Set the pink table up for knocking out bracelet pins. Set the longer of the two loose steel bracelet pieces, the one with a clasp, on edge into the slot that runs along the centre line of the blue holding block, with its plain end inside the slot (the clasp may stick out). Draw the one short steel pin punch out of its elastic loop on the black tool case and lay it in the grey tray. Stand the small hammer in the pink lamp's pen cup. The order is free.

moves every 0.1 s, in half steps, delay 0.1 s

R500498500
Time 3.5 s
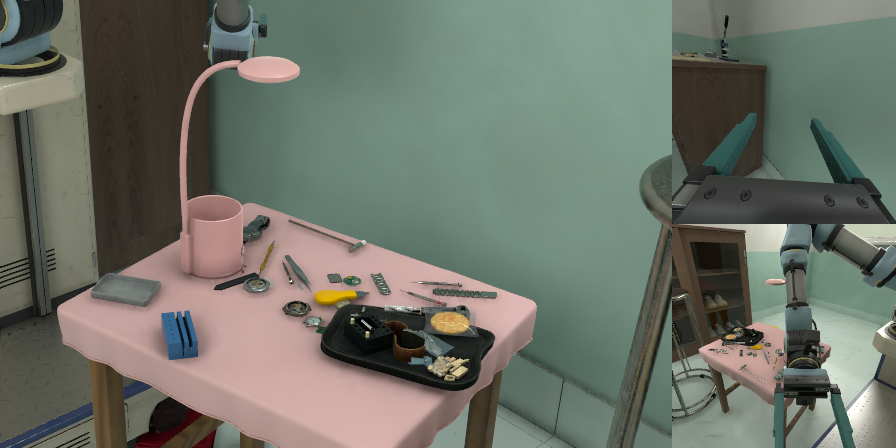C527 R458647751498508600600498502080e456570634

R500496496495500504500
R502494486486502513500
R509486464477508522500
R518478440468514526496
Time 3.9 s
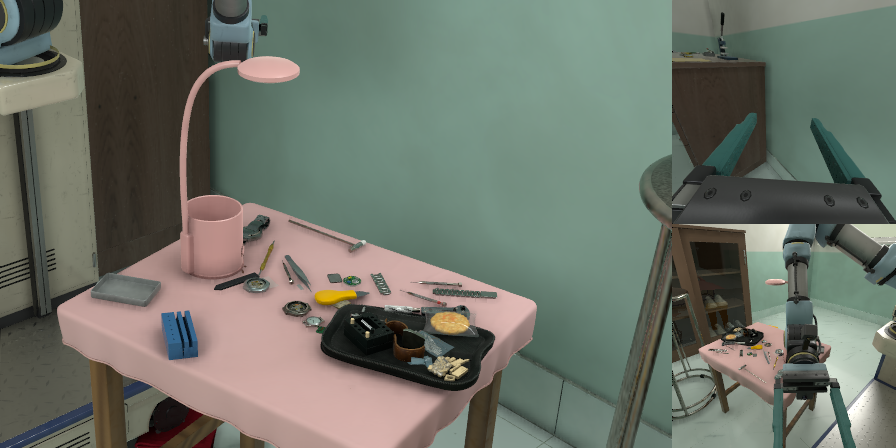C527 R459646749499514599600505500080e453566634

R525482423465520528500
R531492421462522527496
R536508423460522524500
R539526425458522518497
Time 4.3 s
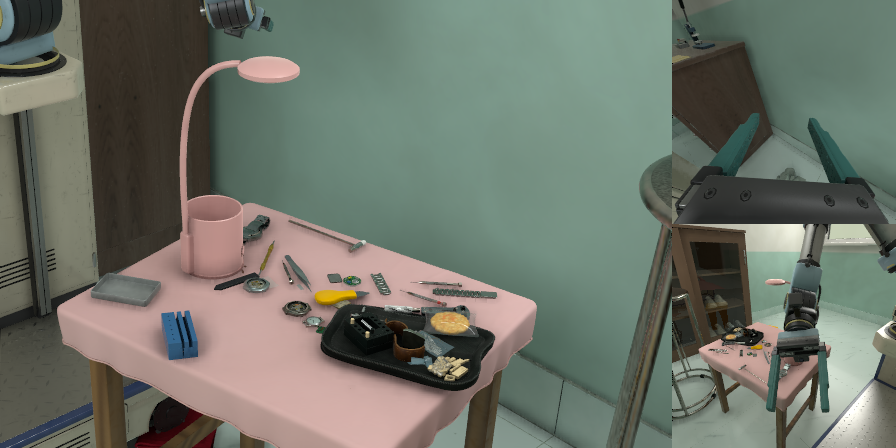C527 R465644732508541591596523481072e433544636

R542544431456524515500
R546558433454524511496
R549568436453524509500
R553574434453524505496
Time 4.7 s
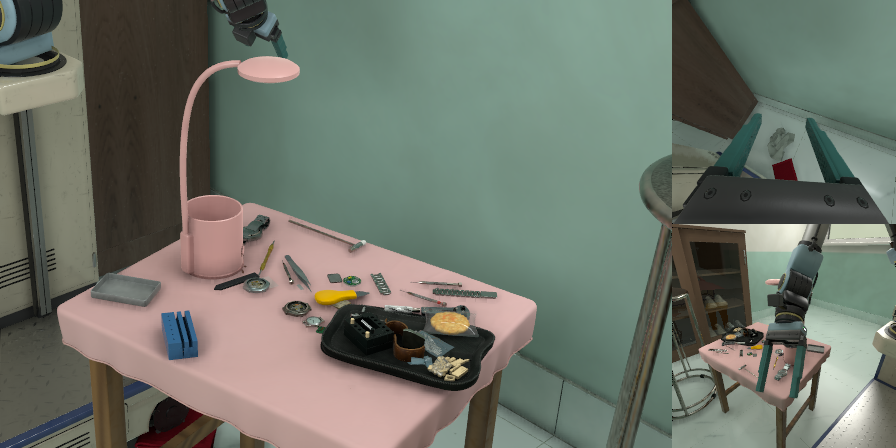C527 R476656715518572567586521454065e424534647

R554576434457528503500
R555574431461532501496
R555568426465536501500
R556560422470540501500
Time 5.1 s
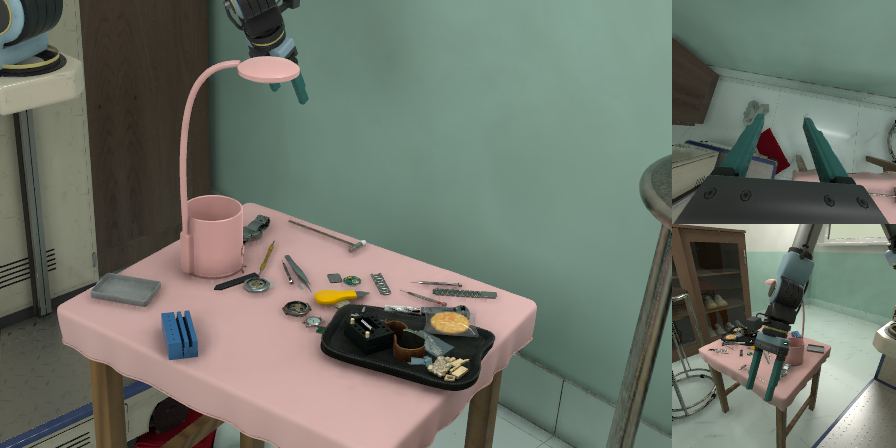C527 R488672700528588538573506431057e432538651

R552550419474544501500
R549540418479548502500
R544532421483550502500
R536526423487550500497
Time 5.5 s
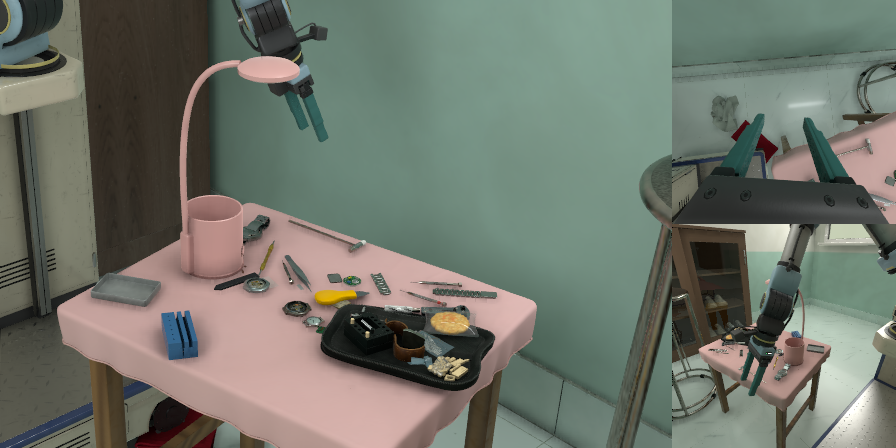C527 R498681682535593512545495411057e439546644

R528520424489550496497
R521514428490552494500
R511510430492552493500
R503506437495550489500
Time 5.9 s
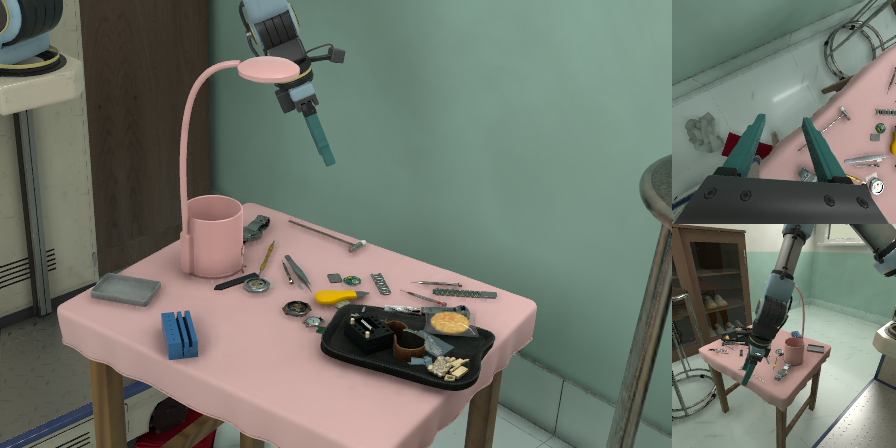C527 R503685668539592494512488401054e442550641

R494506441496548487500
R486504444498548483500
R479502448498548479500
R472504451499548476500
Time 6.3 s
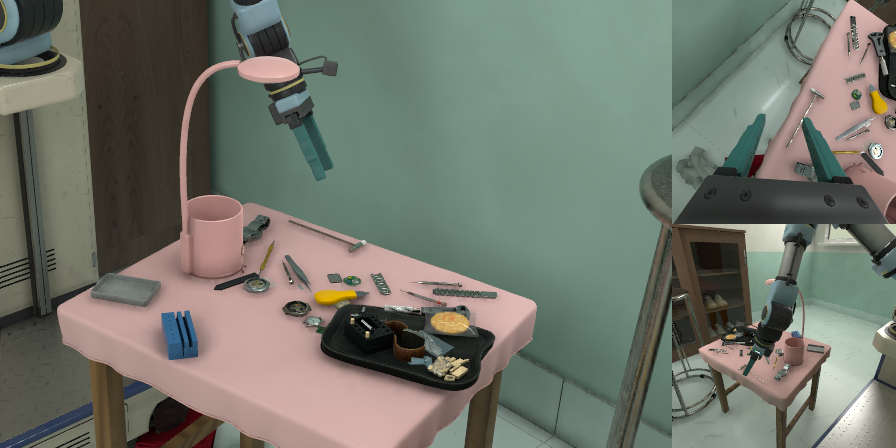C527 R501686655544587477475487404054e443553637

R470508457501544475500
R471512463501538475500
R476520474502530477500e526548472
R483528484501522479500
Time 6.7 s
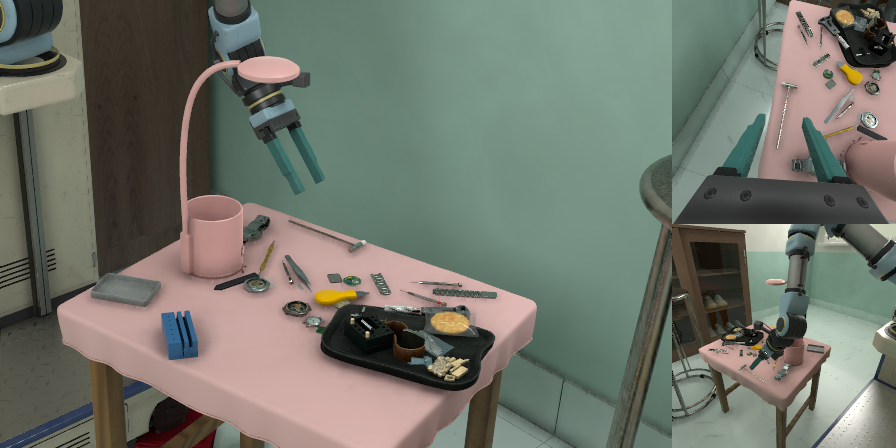C527 R494689646551577462444497417054e448561630

R489522492500514487500
R496510497
hold
R500498500
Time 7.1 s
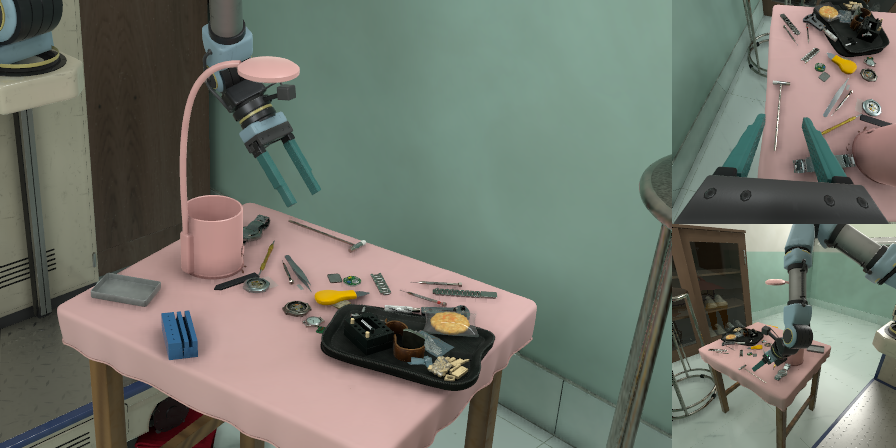C527 R493693645553574459438501421054e451567628

hold
hold
R506524499500500500484
R515548499500500500466
R520558499
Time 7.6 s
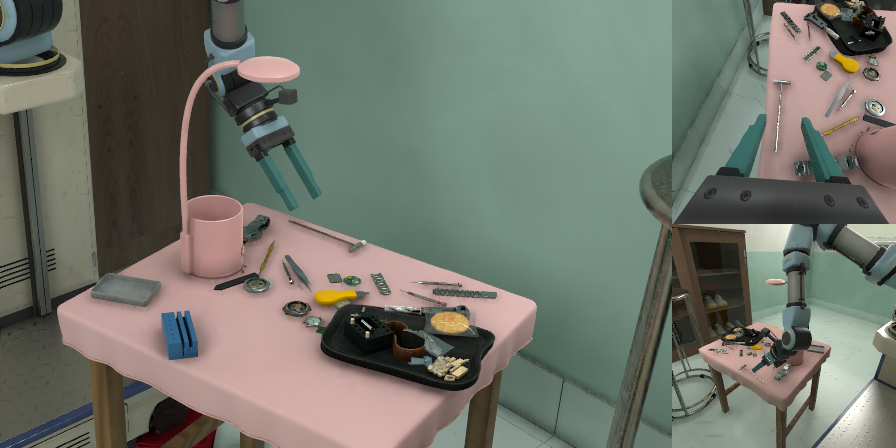C527 R494696645553574459438500421046e452569628

R518552500500498500500
R509532500
R503510501
hold
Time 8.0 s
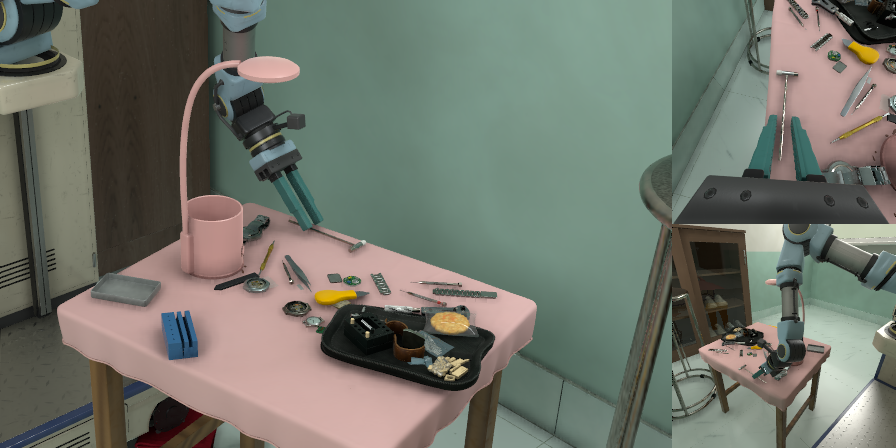C527 R497705645553574459439500421020e458580627

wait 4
R500496500
hold
hold
hold
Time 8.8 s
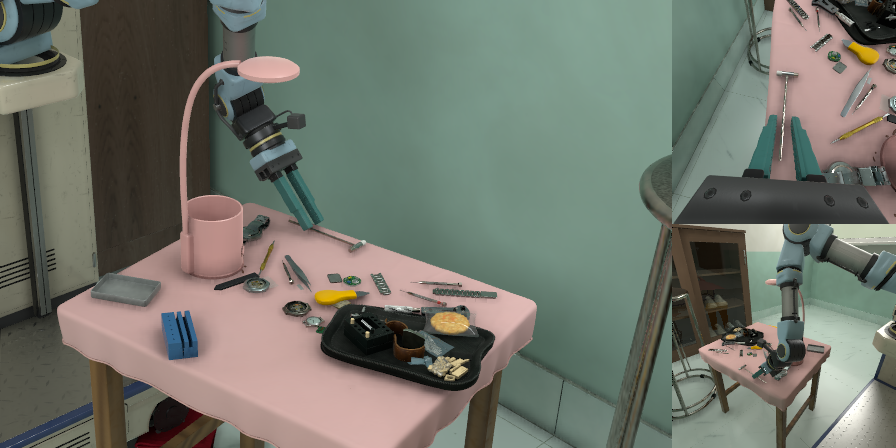C527 R498705645553574459439500421020e458579627

hold
R498500501
R498502501
R500506500
R500510500
R500510500
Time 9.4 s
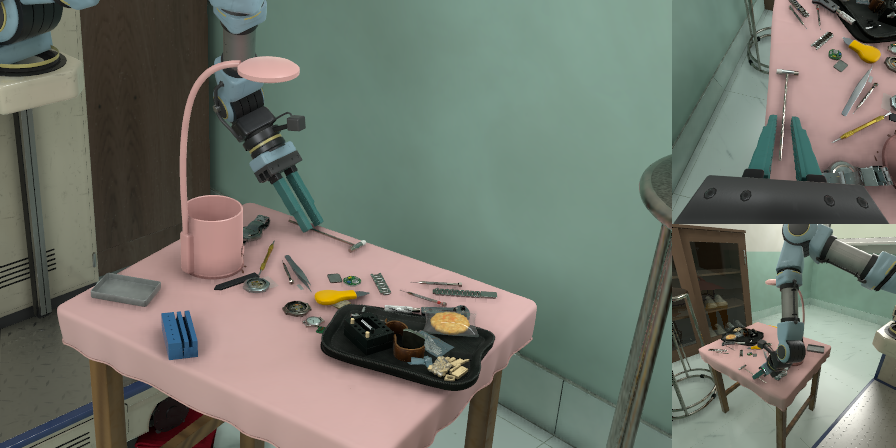C527 R497706645553574459439500421020e458581627

R500498500
hold
hold
hold
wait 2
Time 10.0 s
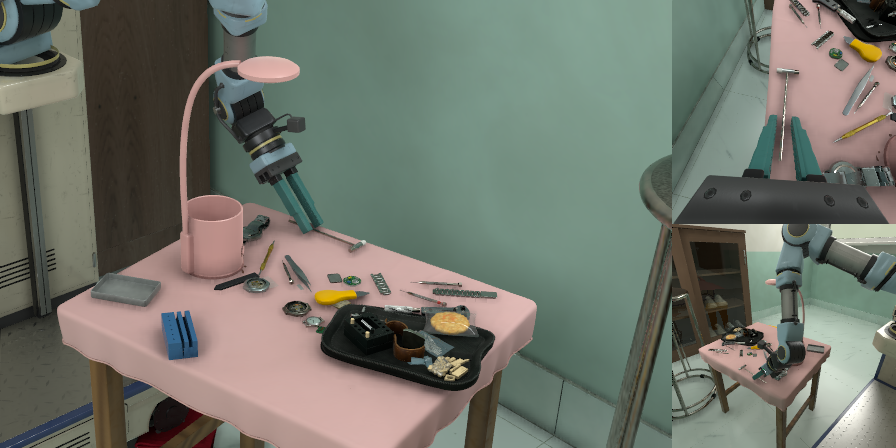C527 R497706645553574459439500421020e458581627

R500498500500500500480
hold
hold
hold
hold
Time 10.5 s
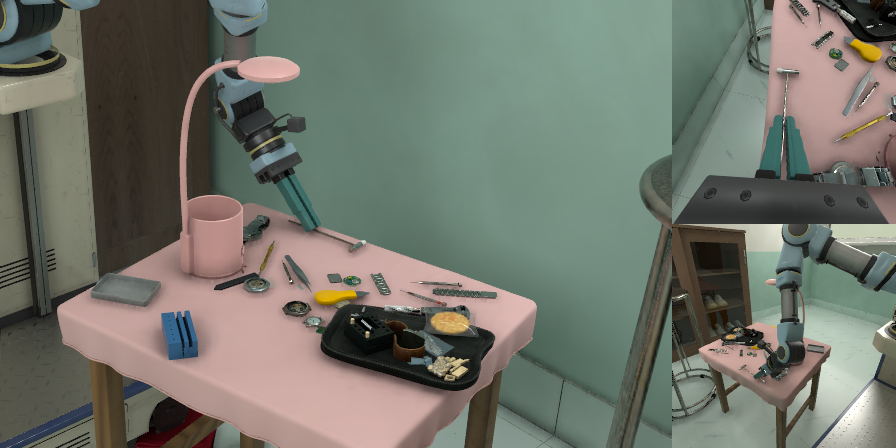C527 R498706645553574459439500421004e458581627

hold
R496476497495496504500
R492450493490492512500
R483432484484484521500
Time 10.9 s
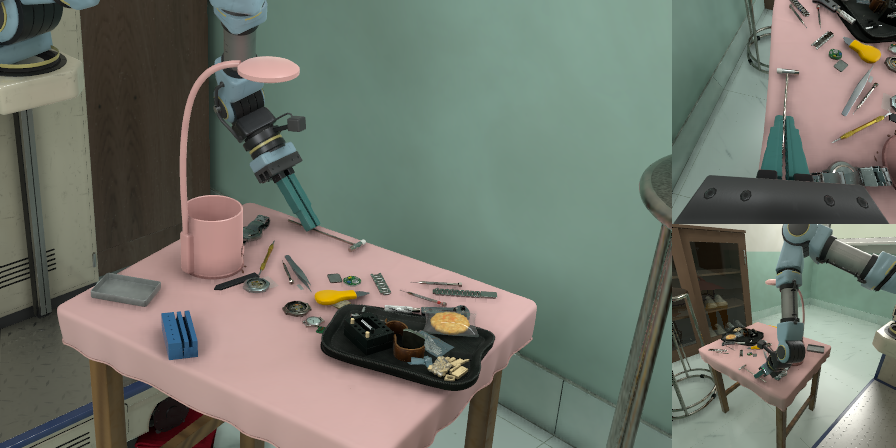C527 R497703645552575459441497419003e456575629

R473430476480476532500
R465438473481472538500
R461450474483470539500
R457458481485470538500
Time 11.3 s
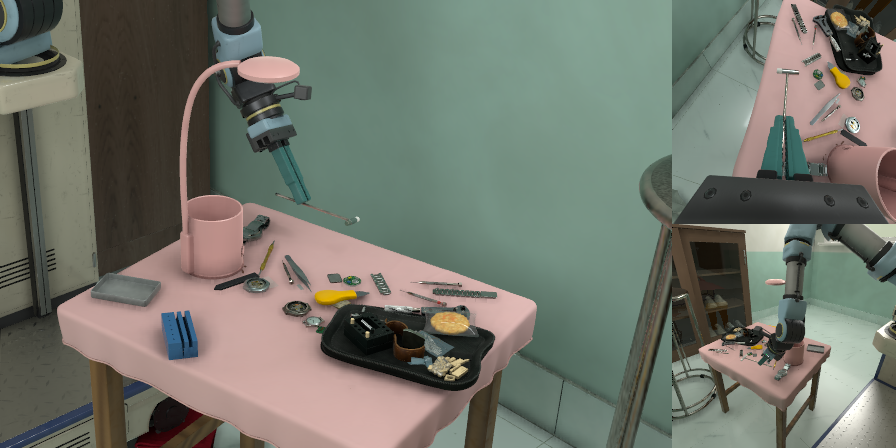C527 R492691640543579457457476413003e448559634

R456462483485470538500
R453464490483470539500
R450466498483470537500
R447464506481468538500
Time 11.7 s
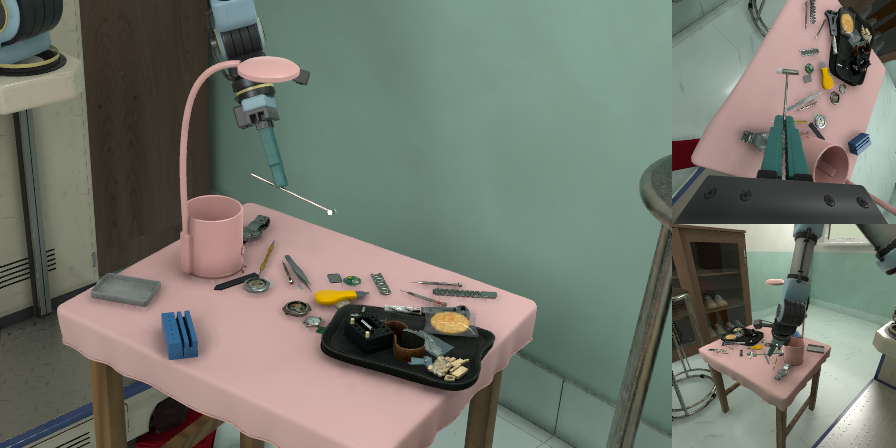C527 R482682637529585455486458410003e438546641

R448462507481470538500
R452458506479472539500e476476525
R456454501479472539500e478480519
R466450490477474540500e480482514
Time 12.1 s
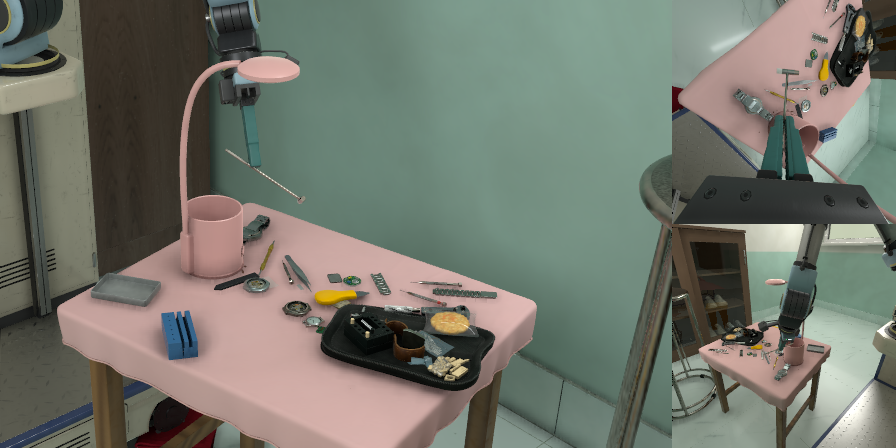C527 R470673638513584447524445420003e431538649

R478446477477474540500
R490444465478476542500
R498442459481478543500
R500450458481482543500
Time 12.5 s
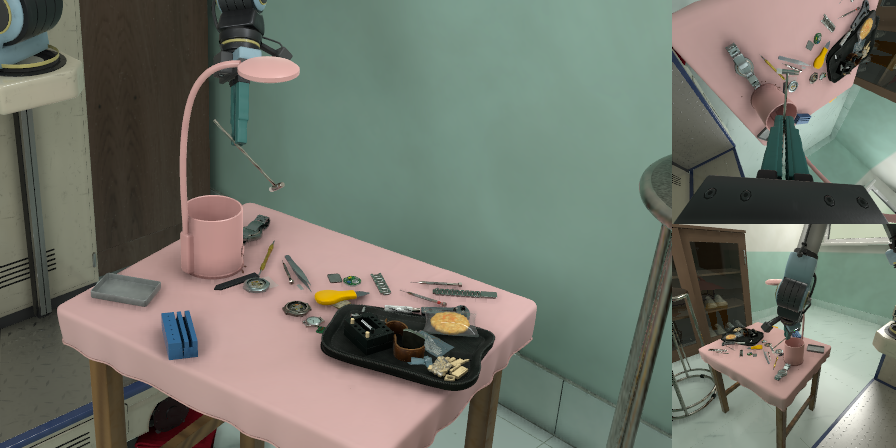C527 R466663634501577437551445434003e428536650

R501456462480482545500
R500466469481484547500
R499476476482488546500
R494484483483492548500
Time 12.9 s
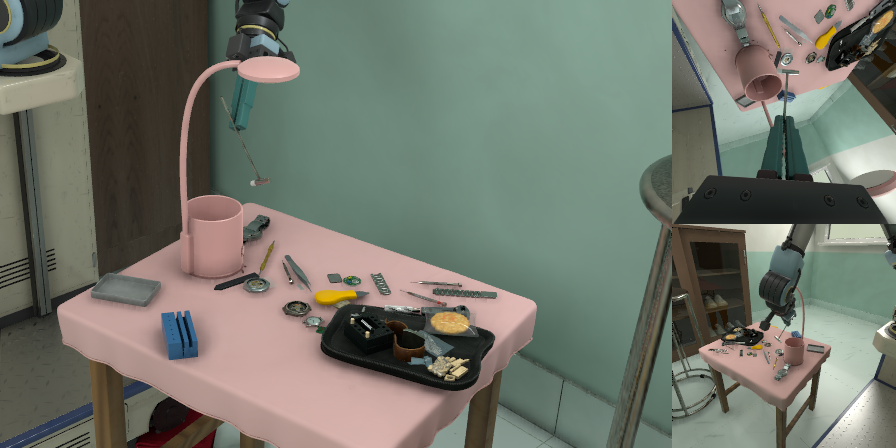C527 R466653625483564425577461450003e433539649

R491492491483494548500
R489502496489496545500
R489512501491498542500
R492520502496500533500
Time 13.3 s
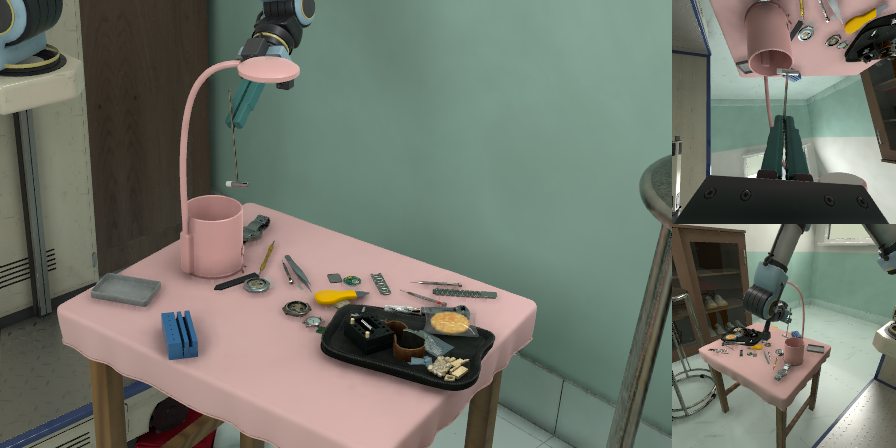C527 R465652624468549419588483455003e441546650

R495524503499500525500
R496516500500500513500
hold
hold
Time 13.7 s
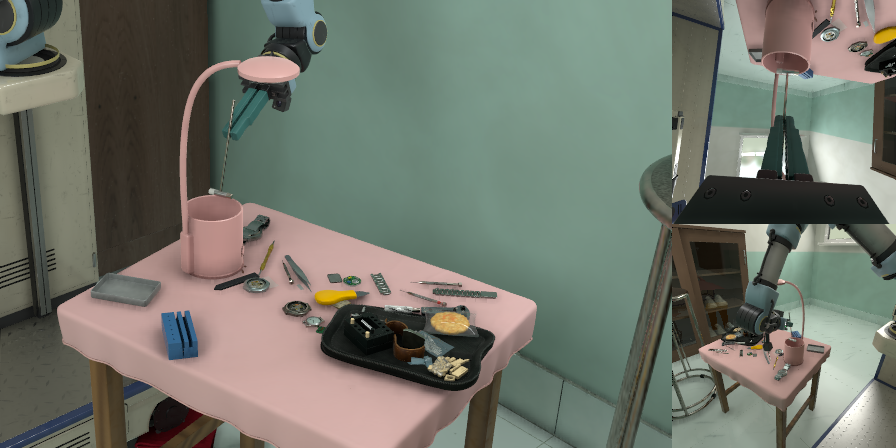C527 R463656624459540418590500456003e449555650

R493524503e514520493
R486552507
R487564506
R494560505
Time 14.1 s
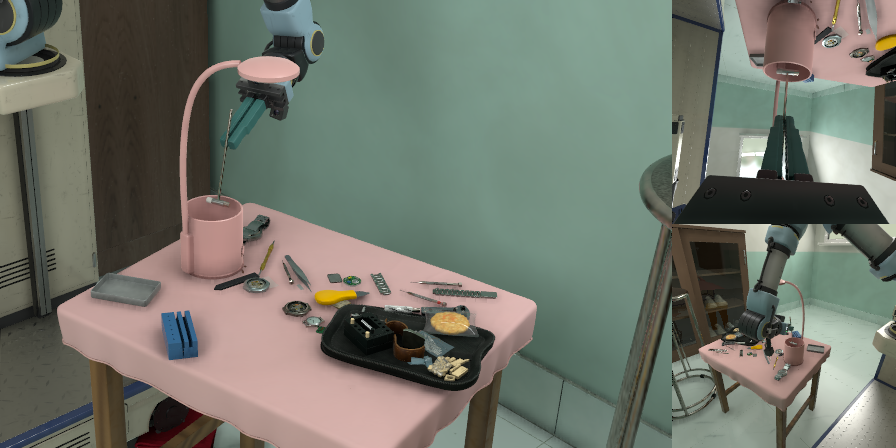C527 R462664625460540418590500456003e454561649

R497558504
R498554501
R499534498
hold
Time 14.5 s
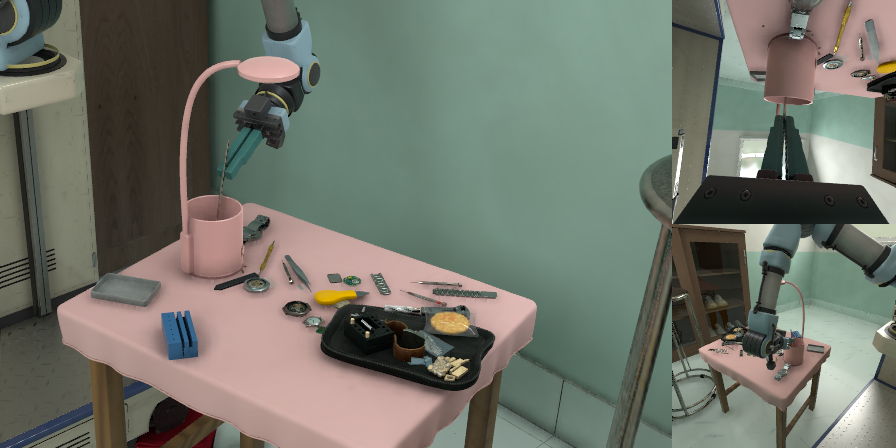C527 R461675625460540418590500456003e459569649

hold
hold
R498498501
R498500501
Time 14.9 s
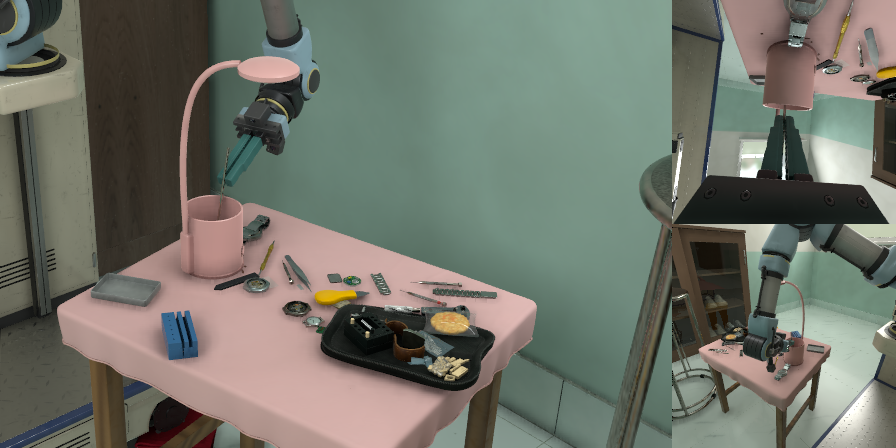C527 R461676625460541418590500456003e460570649

R500502500
R500506500
R500510500
R500510500
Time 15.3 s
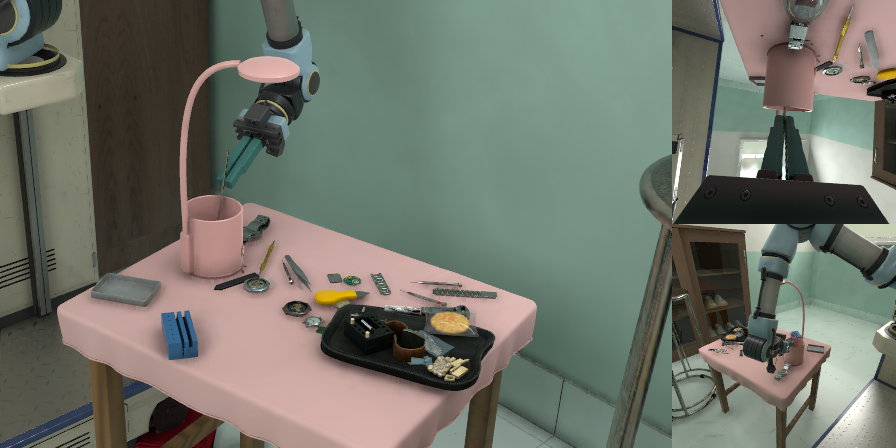C527 R461677625460540418590500456003e460570649

R499498498
hold
hold
hold
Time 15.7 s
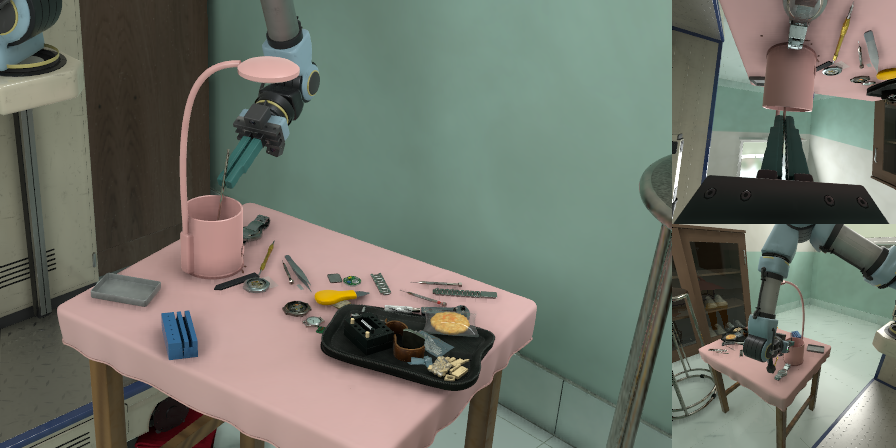C527 R461677625460541418590500456003e460570649

hold
hold
hold
R498496501500502500527
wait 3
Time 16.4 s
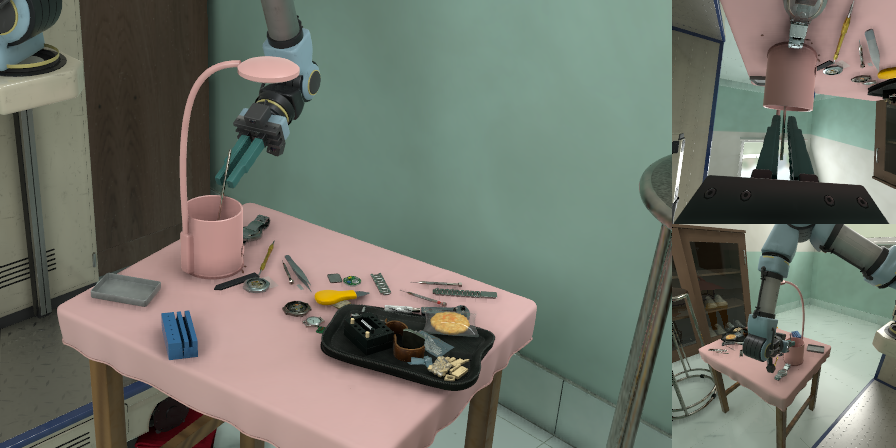C527 R461677625459541418589500455014e460570649

hold
hold
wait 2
R510490522501500497500
R524478546500500491500
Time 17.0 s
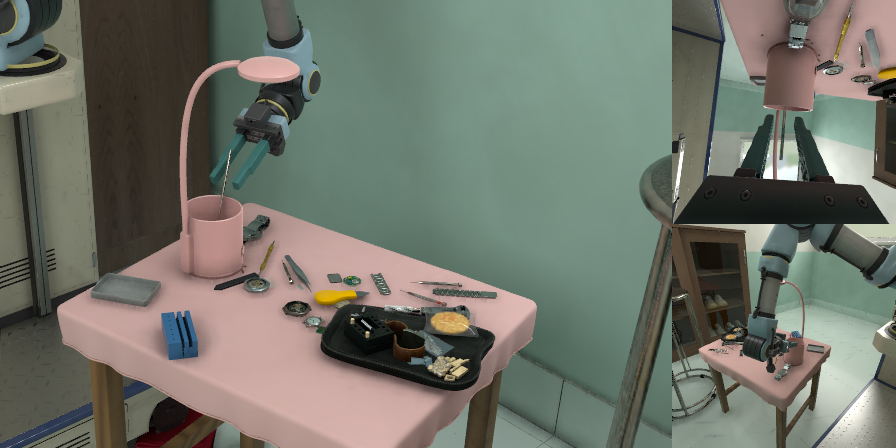C527 R461677625459541418589500455030e460570649

R536470569500504482500
R543470584501510475500
R545474587504518467500
R542482582507526459500
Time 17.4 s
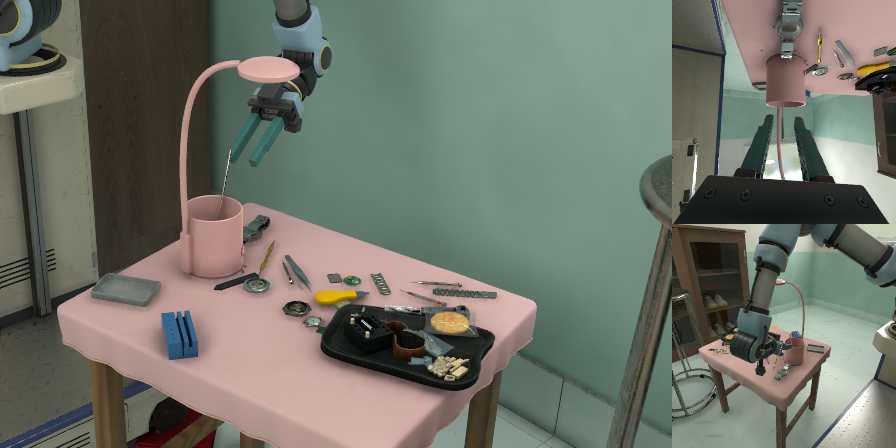C527 R469672639462546420587489452030e459566657

R536492569510530455500
R530500557512530456500
R526508545513532458500
R525512537515532457500
